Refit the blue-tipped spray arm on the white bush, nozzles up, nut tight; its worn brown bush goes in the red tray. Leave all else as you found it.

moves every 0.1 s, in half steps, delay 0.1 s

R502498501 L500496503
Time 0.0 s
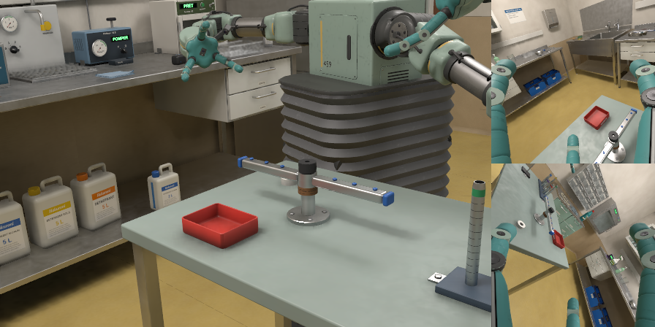C518 R479549607525507403414456475142t500418647i571541647m429541647e479540733 L555513472400507493492473596142t500582647i571459647m429459647e634571502

B502500506
B507500521
L502498501 B513500537
B516499545
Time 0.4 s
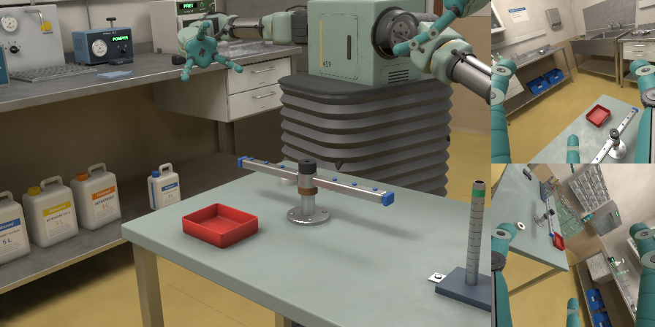C518 R479549603528507404415456471142t500418647i571541647m429541647e475540730 L560513471401507489488473595142t500582647i571459647m429459647e636571502

B514499538
B508500521
hold
hold
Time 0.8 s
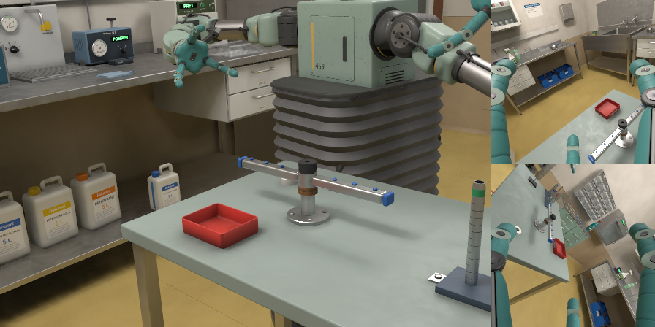C518 R477550590537507407417457464142t500418647i571541647m429541647e461540716 L569513466402507481479472594142t500582647i571459647m429459647e644571506

hold
hold
hold
hold
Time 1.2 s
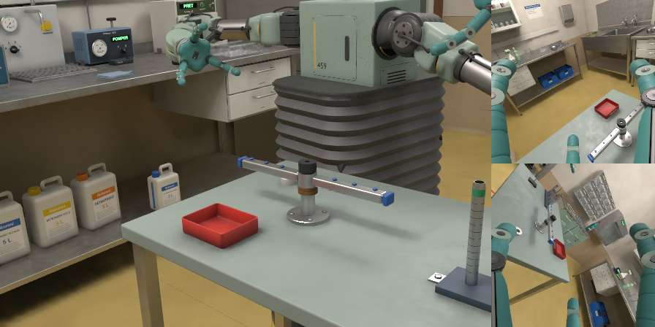C518 R478549591537507407418456464142t500418647i571541647m429541647e461540716 L571513467402507481480473594142t500582647i571459647m429459647e644571506

hold
hold
hold
hold
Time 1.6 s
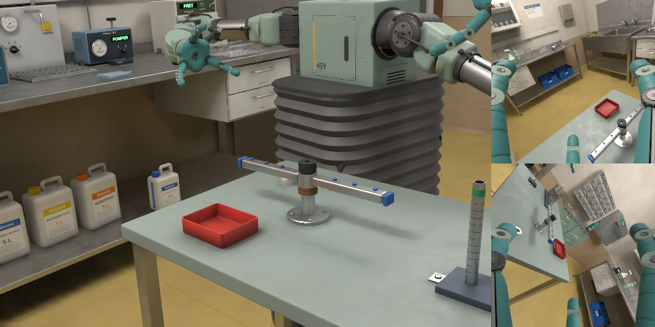C518 R478549591537507407417456464142t500418647i571541647m429541647e461540716 L570513467402507481480473594142t500582647i571459647m429459647e644571506

R500498503
L497500503500500497500t500493500i494503500m506503500
L491506508502500491500t500488500i489506500m511506500
L478518516504500480500t500489500i490506500m510506500
L460534524506500466500t500491500i491506500m509506500
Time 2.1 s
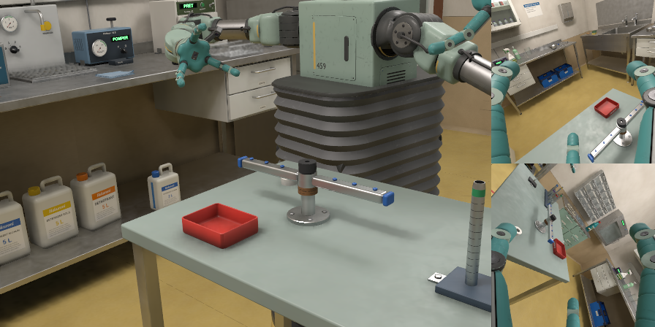C518 R477549591537507407417457464142t500418647i571541647m429541647e461540716 L570514467402509481479473594135t500576647i565462647m435462647e645570506

L447548530510500453500t500494500i491506500m509506500
L436558534510500443500t500495500i490506500m510506500
L430562537512500438500t500495500i490505500m510505500
L427564537513500437500t500493500i490505500m510505500
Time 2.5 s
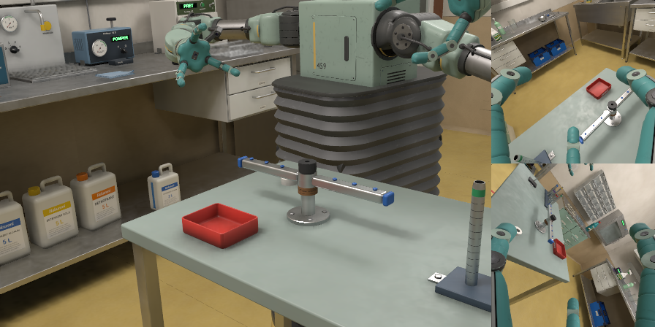C518 R478549591537507407417456464142t500418647i571541647m429541647e461540716 L561523471408535482472474592110t500566647i554469647m446469647e648559504

L427564537513500437500t500492500i490505500m510505500
L429564536512500438500t500492500i490506500m510506500
L429566536512500438500t500492500i490506500m510506500
L430570534513500440500t500492500i490506500m510506500
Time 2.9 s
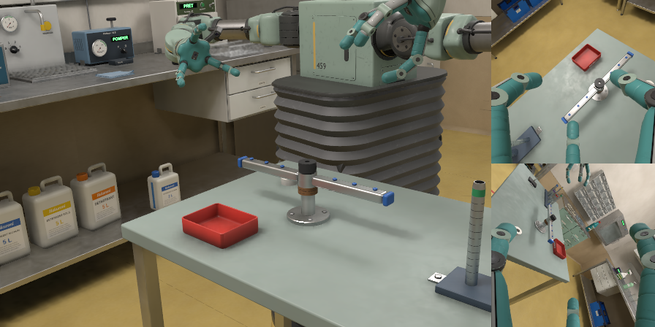C518 R477549591537507407417457464142t500418647i571541647m429541647e461540716 L548536478430570486463481591088t500557647i542475647m458475647e648531502

L431572533513500440500t500491500i496503500m504503500e374346496
L435578531513500440500t500491500i495503500m505503500e348380494
L437578530513500440500t500489500e331410496
L442576526512500441500t500497499i494503499m506503499
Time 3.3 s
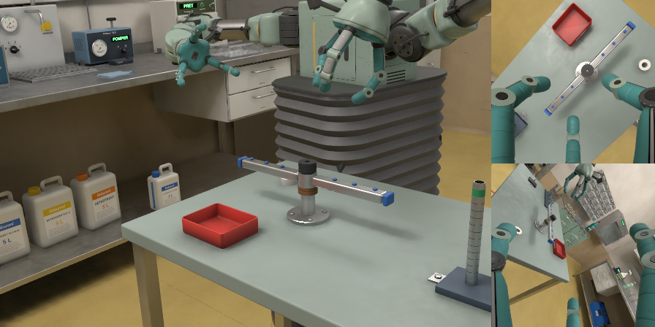C518 R477549591537507407417457464142t500418647i571541647m429541647e461540716 L537551484463592492456490589069t500547647i535480647m465480647e628501502

L451566523509500450500t500486497i481511494m519511494
L464550519506500463500t500496500i500500499m500500499
L478532513504500477500i504498501m496498501
hold
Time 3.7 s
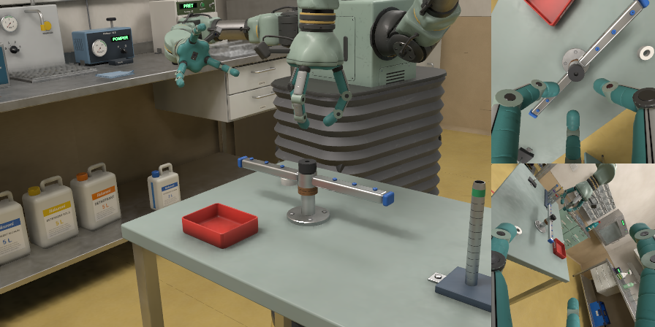C518 R477550591537507407417457464142t500418647i571541647m429541647e461540716 L528564488495600499454499589042t500535645i523487644m478487644e599492502

L500502503
hold
hold
hold
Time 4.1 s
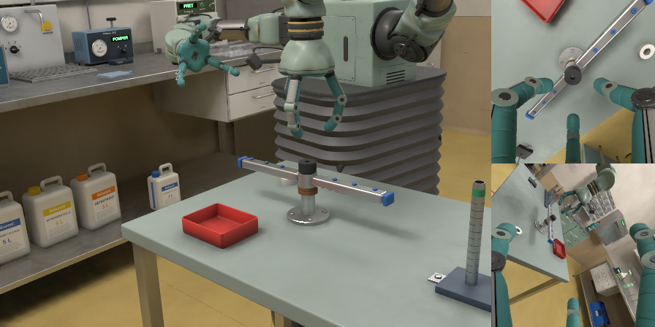C518 R477549592537507407417456464142t500418647i571541647m429541647e461540716 L527566489500600500454500589057t500537647i532482647m468482647e595491503

hold
hold
L504496501
hold
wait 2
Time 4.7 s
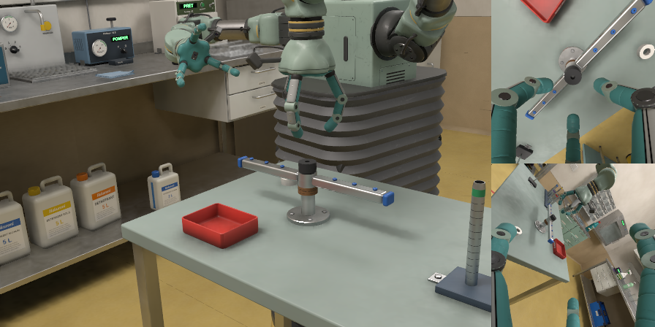C518 R477549592537507407417457464142t500418647i571541647m429541647e461540716 L527566489500600500454500589058t500537647i532482647m468482647e595491503

L502508501501500498500t500497500i498501500m502501500
L500524500t500496499i495503499m505503499
L500546500t500488497i485509495m515509495
L498562499t500496499i495503499m505503499
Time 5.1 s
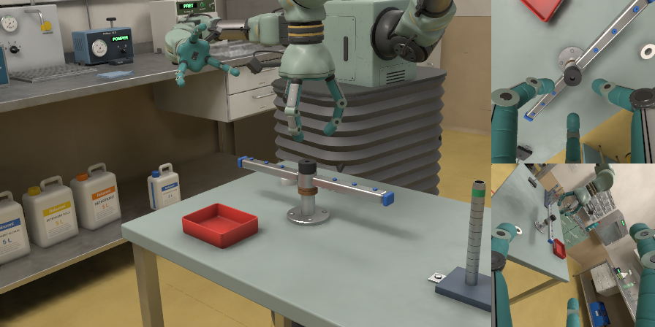C518 R477549592537507407417457464142t500418647i571541647m429541647e461540716 L527569489500600500454500589051t500534646i529483646m471483646e594492502

L500566500t500488497i487508495m513508495
L500560500t500504502i506496503m494496503
L502542501
L502526501t500501502i502498503m498498503
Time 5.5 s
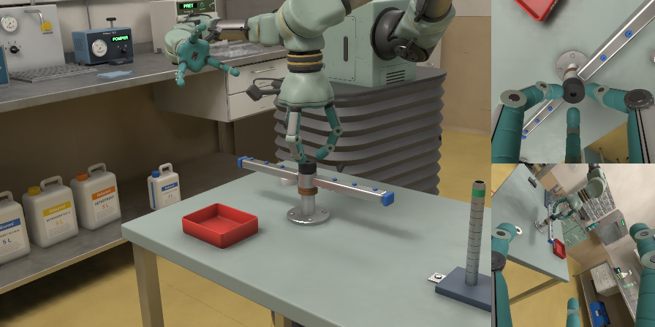C518 R477549591537507407417457464142t500418647i571541647m429541647e461540716 L526580489501600500454500589035t500527645i521488645m479488645e592497500

L502510501
Lt500495500
Lt500495500i496503500m504503500
Lt500495500i496503500m504503500
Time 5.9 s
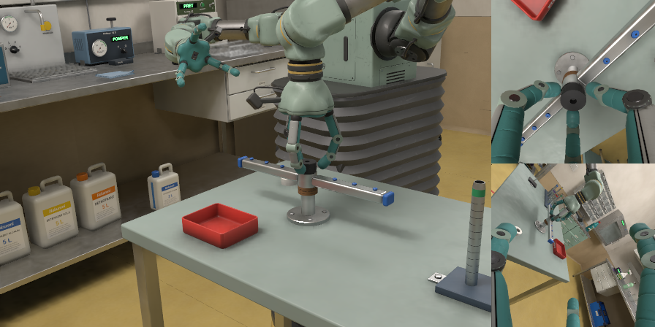C518 R477549592537507407417457464142t500418647i571541647m429541647e461540716 L526583489500600500454500589036t500526647i522487646m478487646e591499499

L502498501t500495500i496503500m504503500
Lt500495500i496502500m504502500
Lt500496499i495503498m505503498
Lt500487494i483510491m517510491
Lt500478488i473516482m527516482
Lt500476486i470518478m530517478
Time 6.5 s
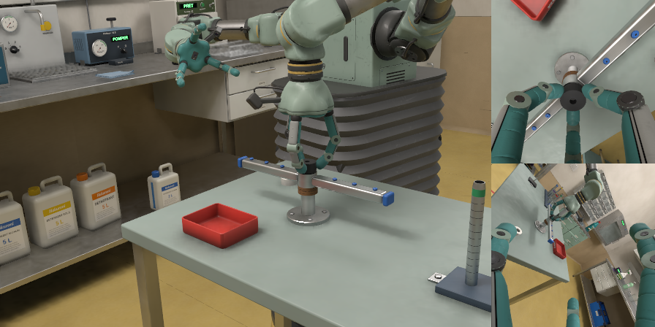C518 R477549592537507407417457464142t500418647i571541647m429541647e461540716 L526583489500600500454500589026t500521646i518490646m482490646e591499499

Li471517479m530517479
L503496500500498500500
L503496500500484500500e495508496
L503496500500466500500
L503496500500446500500
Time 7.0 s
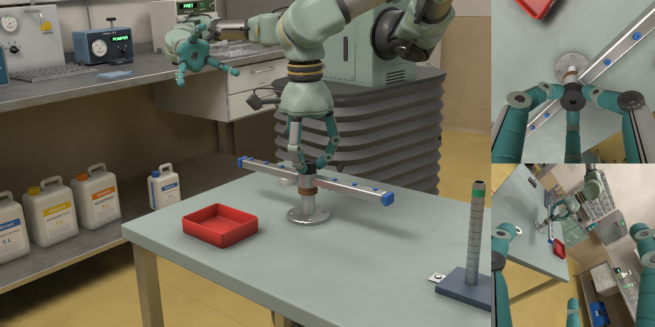C518 R477549592537507407417457464142t500418647i571541647m429541647e461540716 L526583489501600500449500586024t500520646i518490646m483489646e591499499

L502496501500428500500
L500496500498406499500i468513480m525519481
L498496499497394500500i466510479m522522481
L498496496497420500500i464508479m520523482e494500500
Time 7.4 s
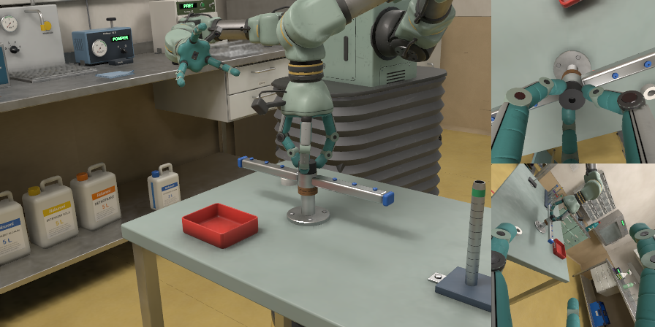C518 R477549592537507407417456464142t500418647i571541647m429541647e461540716 L526583489501600501416500554025t500520646i522495646m488486645e591499499

L500496497499458502500
hold
Li470515480m528519480
hold
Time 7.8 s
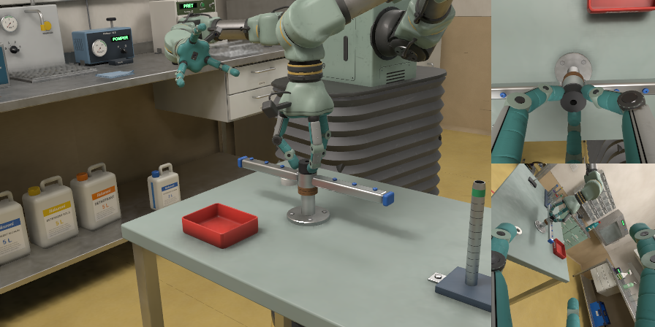C518 R477549591537507407417457464142t500418647i571541647m429541647e461540716 L526583488500600500404500530024t500520646i516488645m481491646e591499499

L503496503
Li473516481m530517480
L503496503500476500500t500479489i475516483m528515482
L503496503500434500500t500480490i476515484m527514483
L503496503500396500500t500481490i476514485m526514484
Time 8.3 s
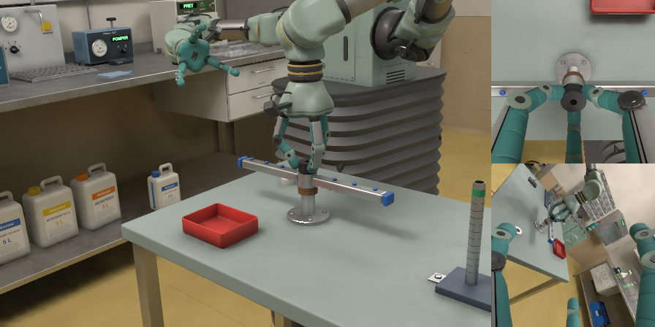C518 R477549591537507407417457464142t500418647i571541647m429541647e461540716 L526583489500600500402500521024t500520646i516489646m481491646e591499499

L502496501500378500500i476513485m524515484
L502496501498374499500t500482491i477513486m524514485e490498502
L502496501498372499500i477512486
L502496501498372499500
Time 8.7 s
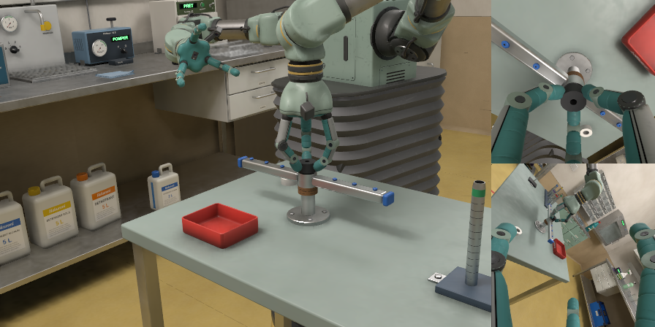C518 R477549592537507407417456464142t500418647i571541647m429541647e461540716 L526583489501600500414501449025t500520646i517490646m482490646e591498500

L502496501500372500500i478512486
L502496501500372500500m523513486
L502496501499374502500e492496503
L502496501498374499500
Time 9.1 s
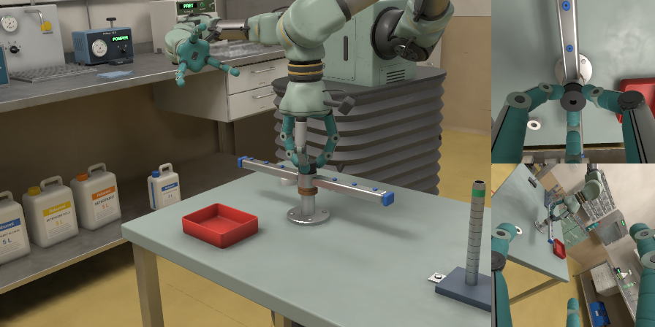C518 R477549591537507407417457464142t500418647i571541647m429541647e461540716 L526583489500600501477501403025t500520646i517490646m482490646e590496500

L502496501498374499500
L502496501498372499500e488494505
L502496501500372500500
L502496501500372500500e494502500
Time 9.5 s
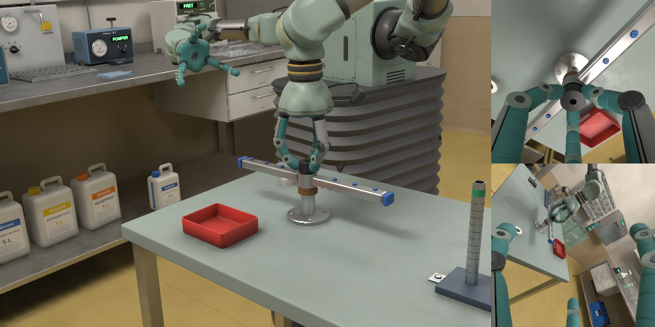C518 R477549592537507407417457464142t500418647i571541647m429541647e461540716 L526583489501600500553500415025t500520646i517490646m482490646e589495502

L503496500500372500500e497506497
L502496501498372499500
L503496500498372499500e493500502
L502496501498398499500t500491496i488507494m512507494
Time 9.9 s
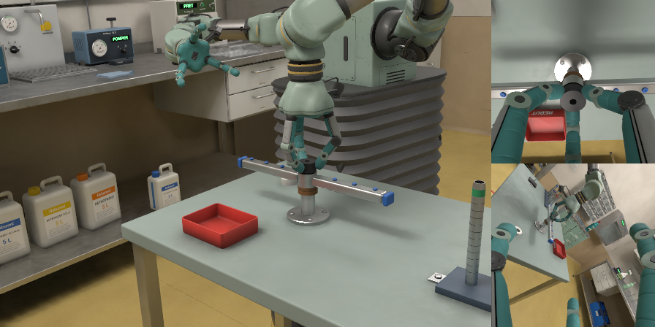C518 R477549591537507407417457464142t500418647i571541647m429541647e461540716 L526583489501600500598499480025t500520646i517490646m482490646e589495502

L503496500500442500500t500501500i499500500m500501500
L503496500500508500500t500502500i501499500m499499500
L503498500502572501500t500502500i502498500m498499500
L502498501502616501500t500503500i502498500m497498500
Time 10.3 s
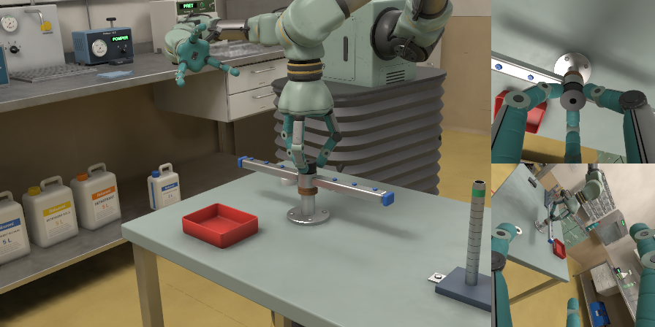C518 R477549592537507407417457464142t500418647i571541647m429541647e461540716 L526583489501600500600499506029t500523646i520488647m481489646e589494502

L502498501502636501500t500505500i504498500m495497500
L502498501500640500500i505498500e502514491
L502498501500640500500i503499500
L503498503500640500500
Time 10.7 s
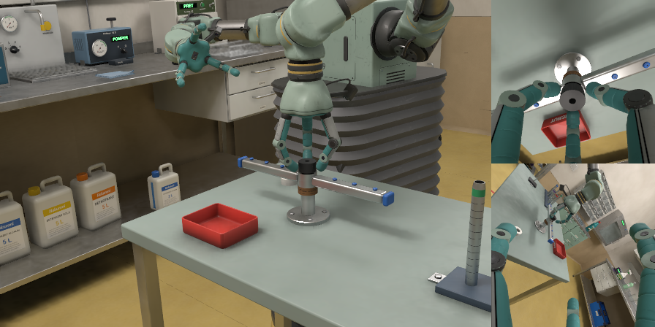C518 R477549592537507407417457464142t500418647i571541647m429541647e461540716 L526583489500600501571500430039t500527646i523486646m476486646e590495501

L504498501500640500500i501500500
L503498503500640500500e500512494
L502498501502640501500
L502498501502640501500
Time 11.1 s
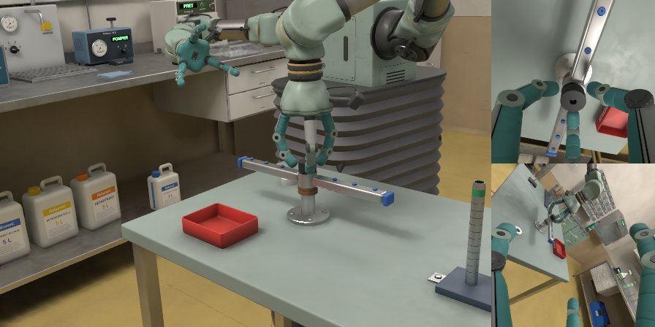C518 R477549592537507407417457464142t500418647i571541647m429541647e461540716 L526583489501600500491500400040t500528646i525486647m476486646e590497500

L502496501502640501500
L502496501500640500500e498510496
L502498501500640500500
L502498501500640500500
